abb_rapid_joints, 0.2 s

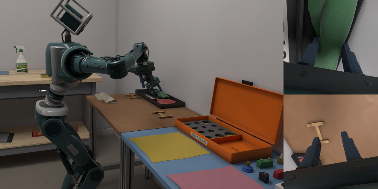R joints 93 71 -76 121 88 -94 -39, 419 -298 222, 26 0 -97, -97 1 -26, 41. L joints 78 11 -94 18 85 -41 -79, 766 250 36, 59 0 -81, 81 0 59, 42. Torso joints 363. Base. Camera -225 -1730 526, 38 90 -23, 92 -39 3
T_ROB_R: MoveAbsJ [93.2,70.8,-76.5,121.4,87.9,-93.8,-39.4], vmax, fine, tool0;
T_ROB_R: g_MoveTo 40.6;
T_ROB_L: MoveAbsJ [77.9,10.9,-93.5,18.2,85.3,-41.2,-79.2], vmax, fine, tool0;
T_ROB_L: g_MoveTo 41.9;
Set_torso [363.4];
Set_base [0.0,0.0,0.0];

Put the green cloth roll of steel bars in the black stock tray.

T_ROB_R: MoveAbsJ [93.2,70.8,-76.5,121.5,87.9,-93.8,-39.4], vmax, fine, tool0;
T_ROB_L: MoveAbsJ [77.8,10.5,-93.3,17.3,85.6,-41.2,-79.9], vmax, fine, tool0;
T_ROB_L: g_MoveTo 37.7;
Set_base [-0.1,-0.1,0.0];
